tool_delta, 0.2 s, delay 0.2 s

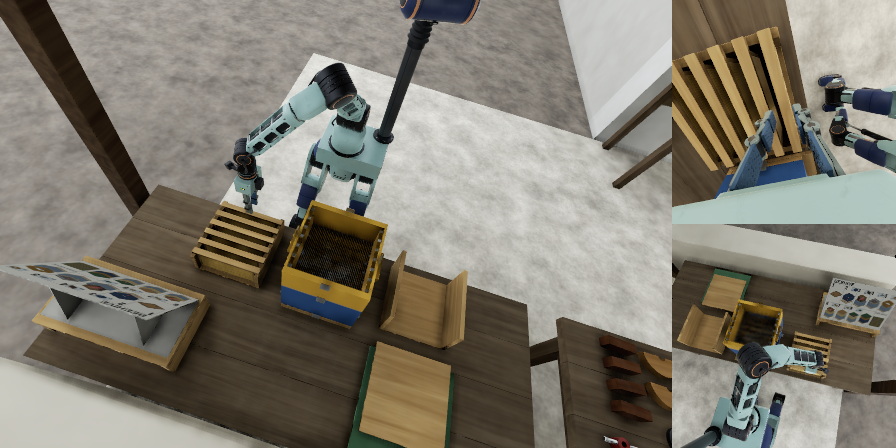R -169 1056 744, 1 100 0, 28 0 96, 33. Base. Camera 1228, 12 83 54, 99 -15 0

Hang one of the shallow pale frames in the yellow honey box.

R505502504500501500500 B500500500
